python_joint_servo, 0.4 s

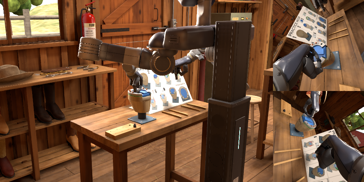R joints 89 46 -61 130 79 -89 -29, 369 -244 1018, 25 0 -97, 63 76 16, 0, tips 21 44 80, 17 48 125, 7 44 74, -10 40 66, -22 39 60. L joints 43 100 -101 112 91 -39 6, 411 38 970, 0 0 -100, -43 90 0, 3, tips 18 -33 106, 19 -59 107, 7 -44 63, -10 -41 57, -22 -41 51. Torso joints 577. Base. Camera -748 1137 1394, 71 -66 -25, -69 -73 -1
right.servo_j([1.557, 0.810, -1.068, 2.273, 1.374, -1.560, -0.500])
right.gripper.move(0.000)
right.move_thumb(0.021, 0.044, 0.080)
right.move_index(0.017, 0.048, 0.125)
right.move_middle(0.007, 0.044, 0.074)
right.move_ring(-0.010, 0.040, 0.066)
right.move_little(-0.022, 0.039, 0.060)
left.servo_j([0.743, 1.738, -1.767, 1.960, 1.590, -0.684, 0.104])
left.gripper.move(0.003)
left.move_thumb(0.018, -0.033, 0.106)
left.move_index(0.019, -0.059, 0.107)
left.move_middle(0.007, -0.044, 0.063)
left.move_ring(-0.010, -0.041, 0.057)
left.move_little(-0.022, -0.041, 0.051)
torso.move(0.577)
base.move(0.000, 0.000, 0.000)

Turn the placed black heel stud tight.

right.servo_j([1.559, 0.805, -1.072, 2.272, 1.369, -1.559, -0.504])
right.move_little(-0.022, 0.039, 0.059)
left.servo_j([0.672, 1.520, -1.606, 1.689, 1.981, -1.068, -0.835])
left.gripper.move(0.000)
left.move_thumb(0.018, -0.039, 0.103)
left.move_index(0.019, -0.053, 0.104)
left.move_middle(0.007, -0.045, 0.062)
left.move_ring(-0.010, -0.043, 0.056)
left.move_little(-0.021, -0.041, 0.051)
torso.move(0.578)
